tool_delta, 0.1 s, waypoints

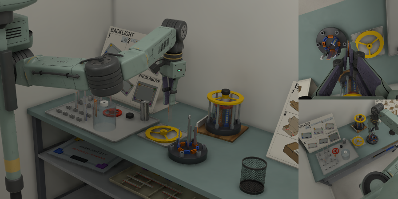R 85 637 1586, -1 100 0, -54 -1 84, 3. Camera 827, 1 37 93, 100 -2 0

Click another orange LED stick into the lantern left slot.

R471463494501499497497
